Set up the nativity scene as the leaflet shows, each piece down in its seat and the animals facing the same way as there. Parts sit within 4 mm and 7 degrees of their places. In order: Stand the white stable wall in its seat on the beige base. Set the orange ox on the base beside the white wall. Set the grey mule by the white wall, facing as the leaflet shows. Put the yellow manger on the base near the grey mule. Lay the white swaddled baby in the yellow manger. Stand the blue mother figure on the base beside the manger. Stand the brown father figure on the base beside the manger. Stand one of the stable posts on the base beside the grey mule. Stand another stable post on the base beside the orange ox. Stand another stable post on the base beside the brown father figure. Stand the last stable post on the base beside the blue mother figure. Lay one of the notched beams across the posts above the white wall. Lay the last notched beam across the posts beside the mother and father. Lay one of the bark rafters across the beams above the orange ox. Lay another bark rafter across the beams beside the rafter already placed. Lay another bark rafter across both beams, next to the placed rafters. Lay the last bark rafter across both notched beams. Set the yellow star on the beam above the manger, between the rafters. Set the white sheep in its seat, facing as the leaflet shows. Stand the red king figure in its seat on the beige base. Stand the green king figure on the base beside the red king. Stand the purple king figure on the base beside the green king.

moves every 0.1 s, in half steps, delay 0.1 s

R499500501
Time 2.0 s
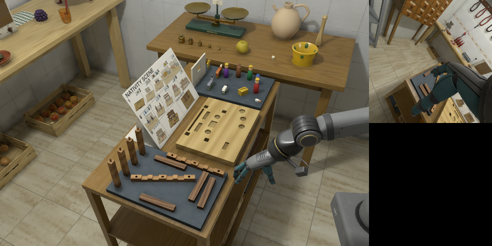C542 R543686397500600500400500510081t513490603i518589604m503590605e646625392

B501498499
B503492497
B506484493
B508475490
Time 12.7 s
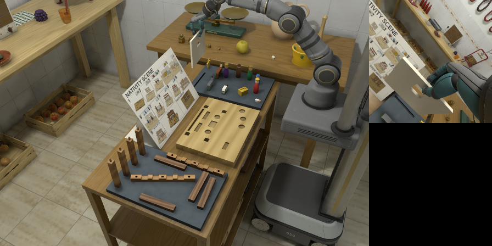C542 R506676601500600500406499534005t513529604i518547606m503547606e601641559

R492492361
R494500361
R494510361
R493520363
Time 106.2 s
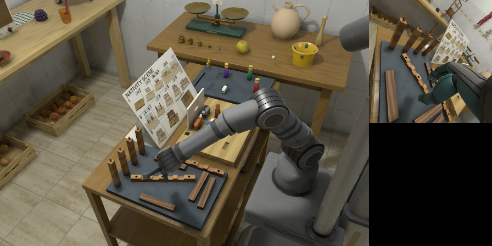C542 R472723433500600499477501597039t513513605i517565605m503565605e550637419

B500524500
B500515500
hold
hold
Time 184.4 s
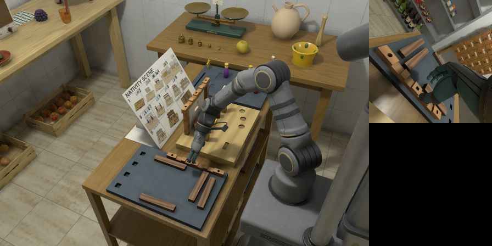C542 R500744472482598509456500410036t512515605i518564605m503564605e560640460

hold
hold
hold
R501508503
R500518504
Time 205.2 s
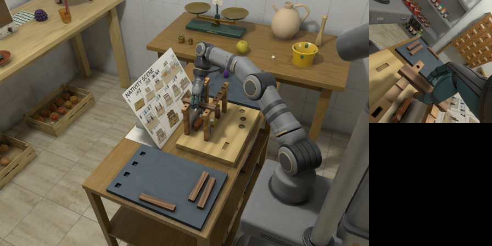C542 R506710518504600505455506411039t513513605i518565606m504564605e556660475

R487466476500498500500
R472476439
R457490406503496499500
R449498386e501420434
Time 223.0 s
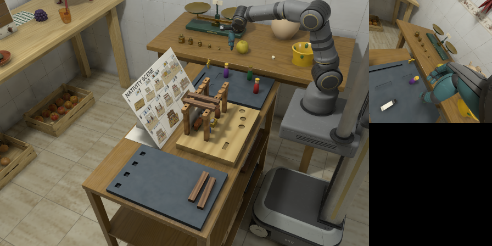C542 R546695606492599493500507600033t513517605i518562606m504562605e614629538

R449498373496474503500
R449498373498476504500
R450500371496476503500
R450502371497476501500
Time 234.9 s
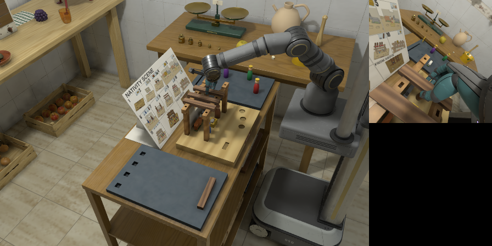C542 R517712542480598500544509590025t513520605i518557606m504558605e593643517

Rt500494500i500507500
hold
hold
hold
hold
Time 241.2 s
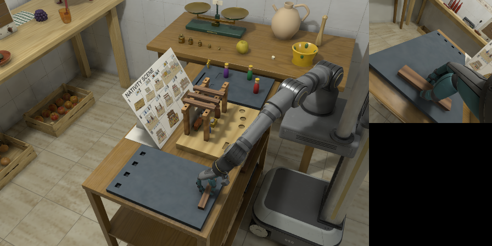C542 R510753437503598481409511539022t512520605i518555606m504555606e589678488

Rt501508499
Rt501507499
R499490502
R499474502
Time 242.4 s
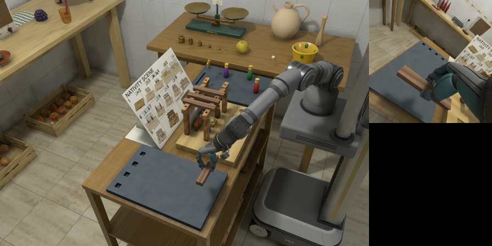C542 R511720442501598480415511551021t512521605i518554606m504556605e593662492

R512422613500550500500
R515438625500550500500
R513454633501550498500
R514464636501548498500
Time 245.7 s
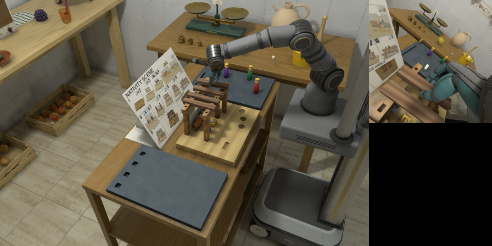C542 R522707551480598499545510589021t512521605i518554606m504556605e597639520

hold
R503502504503502499500
hold
R501500503
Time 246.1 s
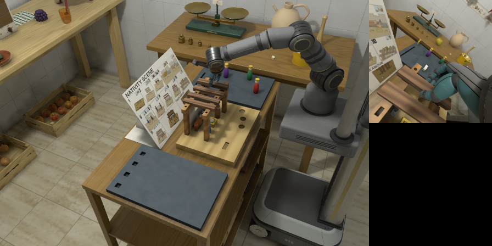C542 R522708551481598503547507588021t512521605i518554606m504556605e597640520

hold
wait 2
R498500504500502500500
hold
R498502504
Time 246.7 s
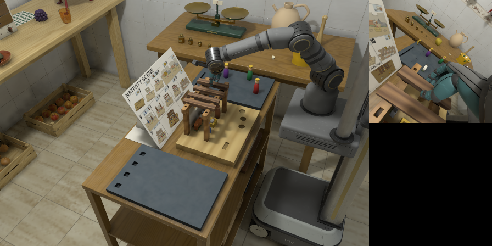C542 R522708552481598503547506588021t512521605i518554606m504556605e596640520

R501504503
R501508503
R502512501
R500512500
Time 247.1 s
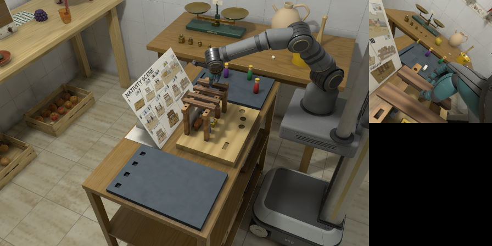C542 R522709552482598503548506588021t512521605i518554606m504556605e596640520

R500508500
R501504503
hold
R501500503
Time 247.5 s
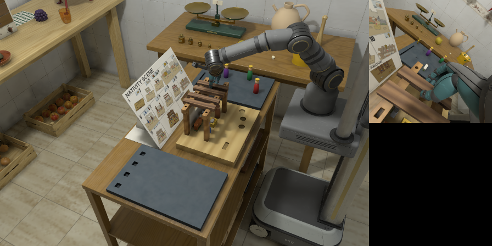C542 R522711552481598503548506588021t512521605i518554606m504556605e595641519

hold
Rt501505499i500496499m500499500
Rt500501500i500499500
Rt500499500i500501500m500501500
Rt500499500i500501500m500502500
Rt500498500i500502500m500503500
Rt500497500i500503500m500503500
Rt500496500i500506500m500504500
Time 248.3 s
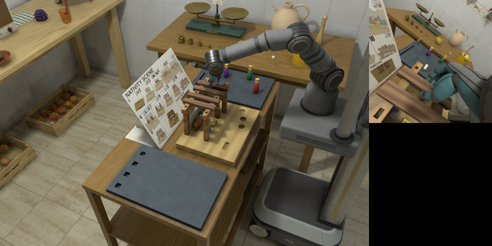C542 R522711552481598503548506588025t512519605i518556606m504558605e595641519

Rt500498499i500506499m500502500
Ri499504499
hold
R501498503
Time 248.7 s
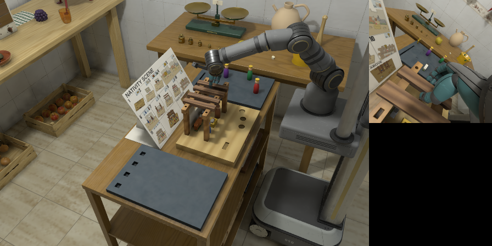C542 R522711552481598503548506588031t512517604i518562605m504561605e595641519

R501492503
R501482503i500499500
R499470506498496499500
R498464517497486496500
R500470551497464492500
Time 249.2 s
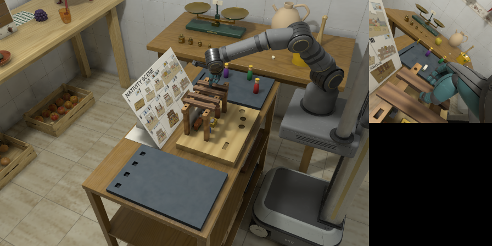C542 R522709552482598503548506588031t512517604i517561605m504561605e596640520

R499484589498444486500
R498496622497434483500
R498502637500434482500
R497504643501438485500
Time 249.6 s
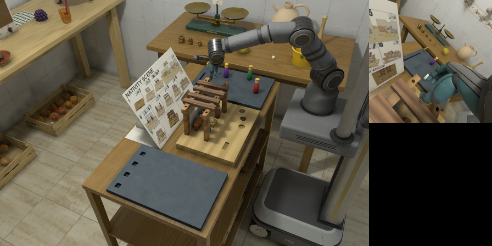C542 R522705563489599497523505597031t512517604i517561605m504561605e598637525

R499506644503440486500
R498508646504442487500
R499510644504444487500
R499510644506446487500
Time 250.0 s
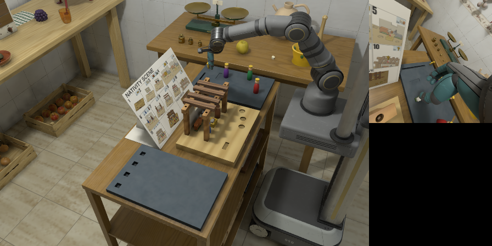C542 R522706587500600495488504599031t512517604i517561605m504561605e598637534

R499512644507448490500
R497514643509448491500
R498516641509448491500
R498520641509446491500
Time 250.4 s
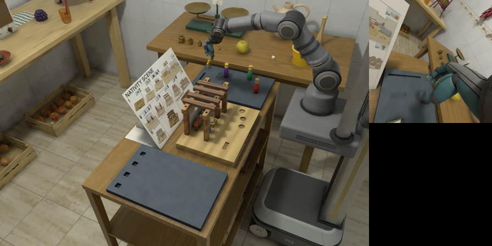C542 R522708611508600500458503591031t512517604i517561605m504561605e595642547

R499524640511444492500
R500534638511442492500
R499542633512440493500
R501560621514438494500
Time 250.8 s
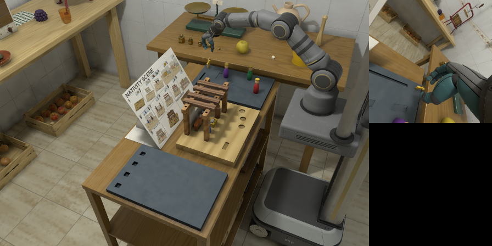C542 R521712635513599509431502573031t512517604i517561605m504561605e594651563

R500580605515438496500
R502602572512450497500
R502612546509466500500
R502592519
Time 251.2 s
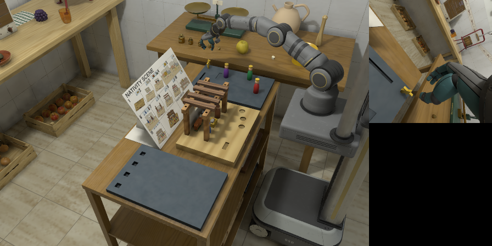C542 R521724654512597521410501545031t512517604i517561605m504561605e595670579

R499562506
R499530502
hold
R500502500
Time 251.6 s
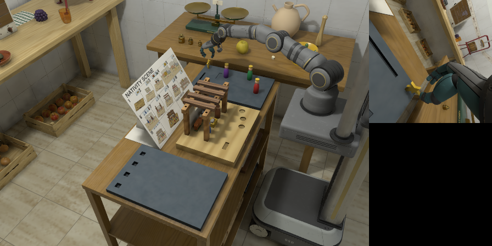C542 R522737656510597524408500538031t512517604i517561605m504561605e596678582

hold
hold
hold
R500508500
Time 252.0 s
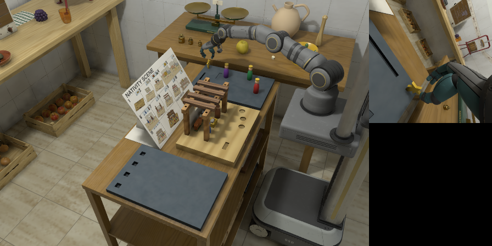C542 R522737656510597524408500538031t512517604i517561605m504561605e596678582

R503518499
R504534500503498499500
R504542500
R504542500
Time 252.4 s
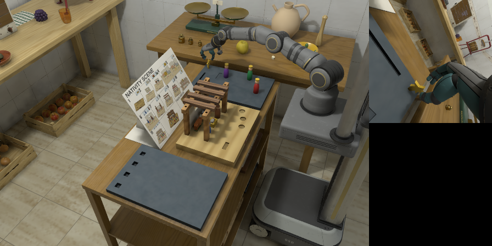C542 R522741656510596525407500538031t512517604i517561605m504561605e596678582

R503536499
R500524500
R500512500
hold
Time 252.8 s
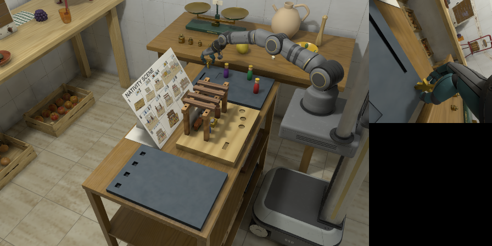C542 R522747656510596525407500537031t512517604i517561605m504561605e595681582

hold
R500500500
hold
hold
hold
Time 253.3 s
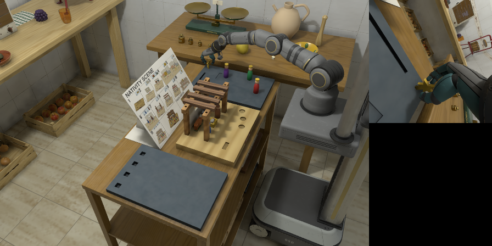C542 R522747656510596525407500537031t512517604i517561605m504561605e595681582

Rt500502500i500498500m500498500
Rt500504500i500496500m500496500
Ri500496500
Rt500504500i500496500m500496500
Ri500496500m500496500
Rt500503500i500496500m500496500
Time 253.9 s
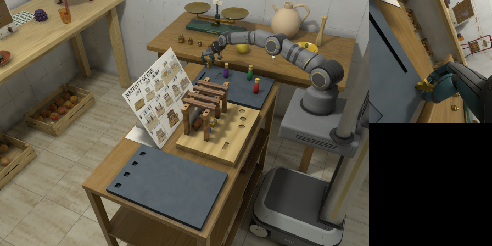C542 R522747656510596525407500537022t512521604i517556605m504556605e595682582

Ri500496500m500496500
Rt500503500i500496500m500496500
Rt500503500i500496500m500496500
Rt500503500i500495500m500496500
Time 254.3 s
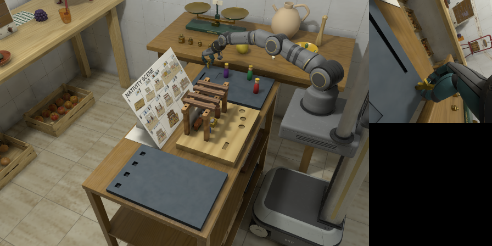C542 R522747656510596525407500537015t513524604i517551605m504551605e595682582

Rt500503500i500495500m500496500
Rt500503500i500495500m500496500
Rt500503500i500495500m500495500
Rt500503500i500495500m500495500
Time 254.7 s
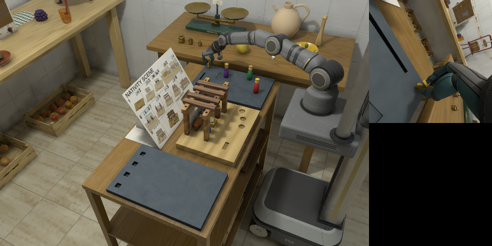C542 R522747656510596525407500537007t513527604i517546606m504547605e595682582

Rt500499500i500499499m500499500
Rt500502500i500498499m500501500
Ri500498498
Rt500503499i500500499
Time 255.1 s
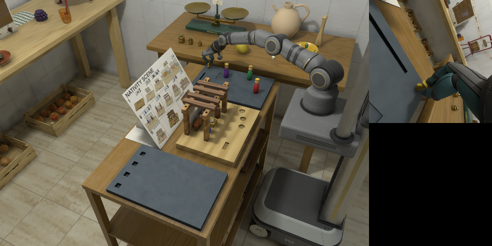C542 R522747656510596525407500537005t513526605i517543606m504545605e595681582

Ri500500499
R502492501
R500482500
R500456500
R501432498
R502402496
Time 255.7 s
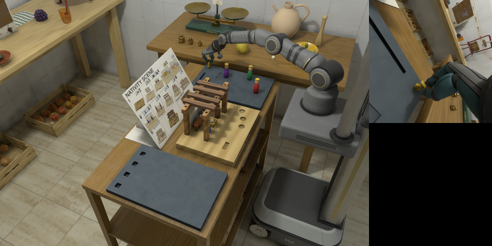C542 R522745656510596525407500537005t513526604i517543606m504546605e595680582

R503382495
R502370487
R500366478
R500374460
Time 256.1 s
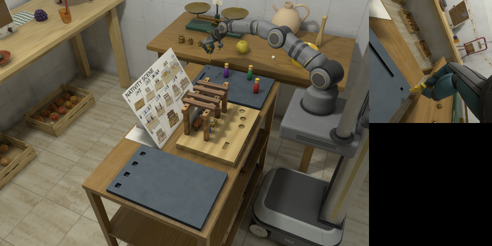C542 R522726656510596525407499537005t512526604i517542605m504546605e597670581

R500384440
R503400417
R503416399
R503436384
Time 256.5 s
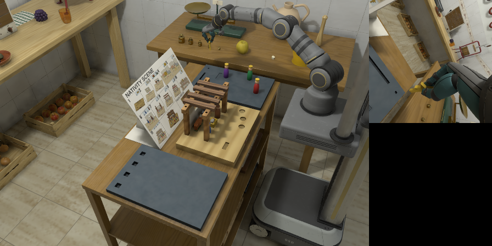C542 R522706647510596526407499537005t512526604i517542605m504546605e600655574

R503450375498502499500
R503462370
R502470368
R502476368
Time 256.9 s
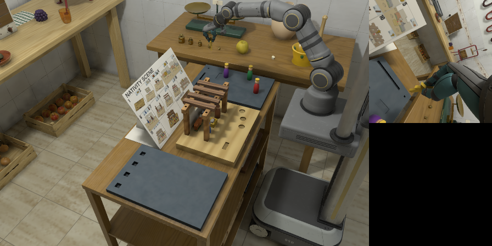C542 R523696626510596526408499538005t512526604i517542605m504546605e605640560

R502482368
R502484368
R501488365
R501490365498500499500
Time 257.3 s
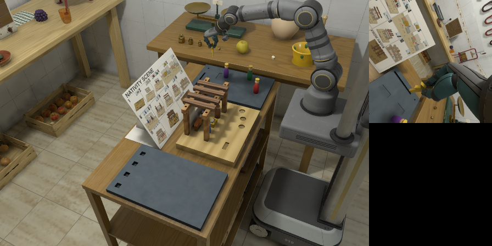C542 R523693603510596525408499538005t512526604i517542605m504546605e611632547

R503494366
R502494368t502503500i500502500
R502496368498500499500
R501496367
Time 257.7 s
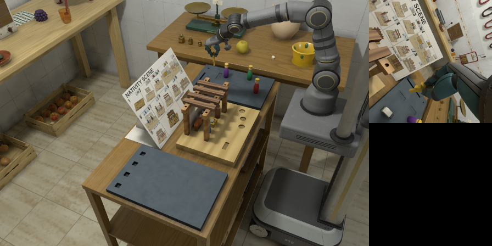C542 R524692580510596525408499538005t512526604i517542605m504546605e617628539

R501500365
R502502368
R503504366
R502506368
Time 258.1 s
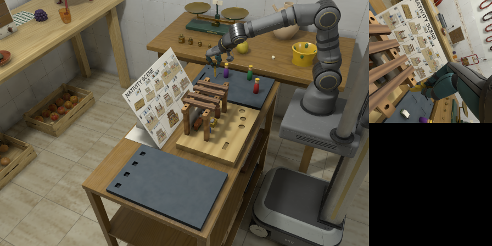C542 R524691557510596525408500538005t513526605i517543606m504546605e621627534

R501510371
R501522389
R501532416498500499500
R501534452
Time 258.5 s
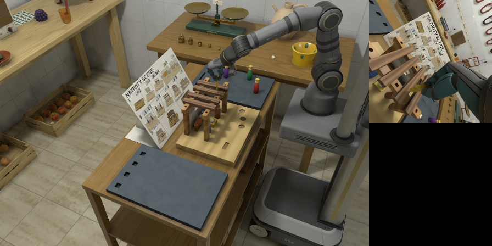C542 R524693535510596525408500538005t513526605i517543606m504546605e619627531

R502526479
R500514496
hold
hold
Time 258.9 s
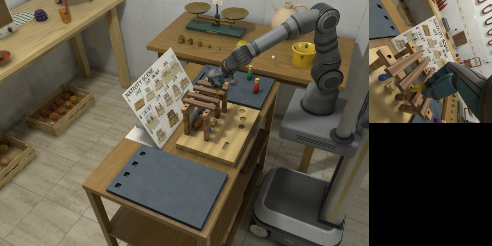C542 R524698528510596524408500538005t513526605i517543606m504546605e617628529

hold
R501500503
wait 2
R497500505499510502500
R496500509501520503500
